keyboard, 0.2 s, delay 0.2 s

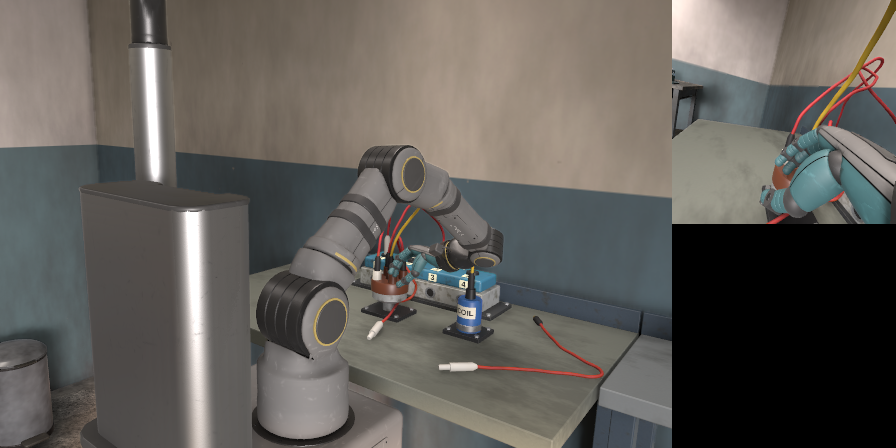R 138 347 1165, -65 75 12, -24 -36 90, 29, tips 12 19 105, 18 60 106, 3 60 106. Base. Camera 463, 0 19 98, 100 -1 0

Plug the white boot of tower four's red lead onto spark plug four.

> a8 f4 s6 i1 q6 l5
